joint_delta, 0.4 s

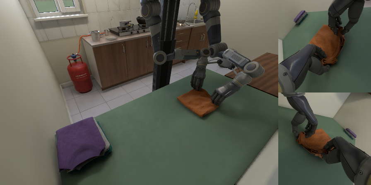R joints -31 24 -44 73 -32 -105 110, 410 44 847, 24 -8 -97, 72 -66 23, 1, tips 17 44 121, 21 60 125, 4 61 124, -12 56 121, -27 58 109. L joints 5 41 -14 47 43 -89 -88, 528 98 828, -6 6 -100, 5 100 5, 30, tips 15 -25 124, 21 -69 125, 4 -70 125, -13 -70 122, -28 -71 110. Torso joints 658. Base. Camera 993 -501 1354, -77 17 -61, 23 97 -2

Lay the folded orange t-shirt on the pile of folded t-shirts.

R500500500500500500500499t500505498i500492497m500499500r500500500l500500500 L506502501497500496494513t500507500i500493500m500493500r500493500l500493500 B500500500
